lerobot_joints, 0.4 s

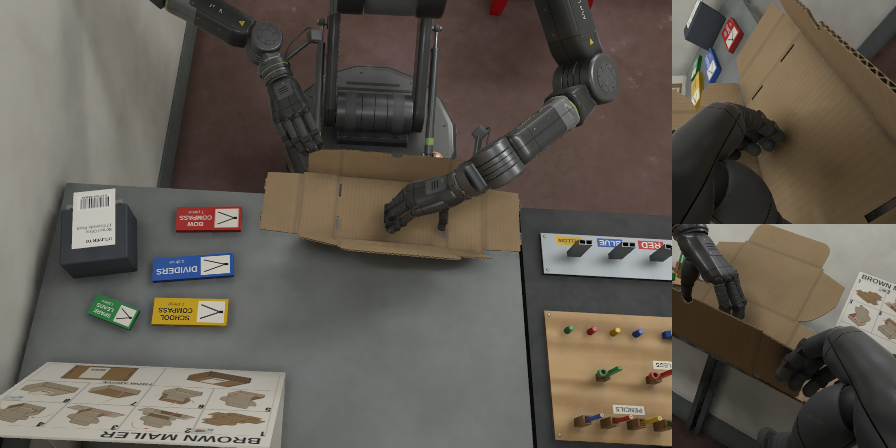R joints 21 71 -70 137 -53 -42 118, 358 -148 774, 48 45 -76, 80 14 59, 44, tips 15 18 124, 21 77 125, 4 76 125, -12 77 122, -27 79 109. L joints 55 29 -51 91 75 -68 -55, 523 59 765, 25 -5 -97, 6 100 -4, 85, tips 12 3 124, 19 -97 125, 4 -96 126, -12 -98 122, -28 -97 106. Torso joints 209. Base. Camera 1062 -107 1920, -41 1 -91, -4 100 3
{"right_j1.pos": 21.4, "right_j2.pos": 70.7, "right_j3.pos": -70.1, "right_j4.pos": 136.6, "right_j5.pos": -53.2, "right_j6.pos": -41.6, "right_j7.pos": 117.8, "right_grip.pos": 46, "right_thumb_x.pos": 15.0, "right_thumb_y.pos": 17.6, "right_thumb_z.pos": 124.1, "right_index_x.pos": 21.4, "right_index_y.pos": 76.8, "right_index_z.pos": 125.3, "right_middle_x.pos": 3.6, "right_middle_y.pos": 76.1, "right_middle_z.pos": 125.1, "right_ring_x.pos": -12.4, "right_ring_y.pos": 76.8, "right_ring_z.pos": 121.6, "right_little_x.pos": -27.5, "right_little_y.pos": 78.6, "right_little_z.pos": 109.2, "left_j1.pos": 55.2, "left_j2.pos": 29.2, "left_j3.pos": -50.7, "left_j4.pos": 90.8, "left_j5.pos": 75.2, "left_j6.pos": -67.6, "left_j7.pos": -55.5, "left_grip.pos": 88, "left_thumb_x.pos": 11.6, "left_thumb_y.pos": 3.2, "left_thumb_z.pos": 124.4, "left_index_x.pos": 18.8, "left_index_y.pos": -97.4, "left_index_z.pos": 125.2, "left_middle_x.pos": 3.9, "left_middle_y.pos": -95.6, "left_middle_z.pos": 125.6, "left_ring_x.pos": -12.4, "left_ring_y.pos": -97.8, "left_ring_z.pos": 121.8, "left_little_x.pos": -27.8, "left_little_y.pos": -96.6, "left_little_z.pos": 106.3, "t1.pos": 209.0, "forward.pos": 0.0, "left.pos": 0.0, "turn_left.pos": 0.0}

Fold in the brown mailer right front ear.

{"right_j1.pos": 30.5, "right_j2.pos": 66.0, "right_j3.pos": -69.5, "right_j4.pos": 132.3, "right_j5.pos": -34.4, "right_j6.pos": -41.7, "right_j7.pos": 107.3, "right_grip.pos": 46, "right_thumb_x.pos": 14.8, "right_thumb_y.pos": 17.5, "right_thumb_z.pos": 124.0, "right_index_x.pos": 21.4, "right_index_y.pos": 76.6, "right_index_z.pos": 125.3, "right_middle_x.pos": 3.6, "right_middle_y.pos": 76.2, "right_middle_z.pos": 125.2, "right_ring_x.pos": -12.5, "right_ring_y.pos": 76.4, "right_ring_z.pos": 121.9, "right_little_x.pos": -27.4, "right_little_y.pos": 78.5, "right_little_z.pos": 109.2, "left_j1.pos": 54.9, "left_j2.pos": 28.8, "left_j3.pos": -51.5, "left_j4.pos": 90.1, "left_j5.pos": 74.3, "left_j6.pos": -67.5, "left_j7.pos": -55.5, "left_grip.pos": 73, "left_thumb_x.pos": 15.5, "left_thumb_y.pos": -1.4, "left_thumb_z.pos": 125.5, "left_index_x.pos": 20.7, "left_index_y.pos": -94.0, "left_index_z.pos": 126.3, "left_middle_x.pos": 3.9, "left_middle_y.pos": -95.7, "left_middle_z.pos": 125.6, "left_ring_x.pos": -12.4, "left_ring_y.pos": -97.7, "left_ring_z.pos": 121.8, "left_little_x.pos": -28.1, "left_little_y.pos": -98.0, "left_little_z.pos": 105.6, "t1.pos": 209.3, "forward.pos": 0.0, "left.pos": 0.0, "turn_left.pos": 0.0}
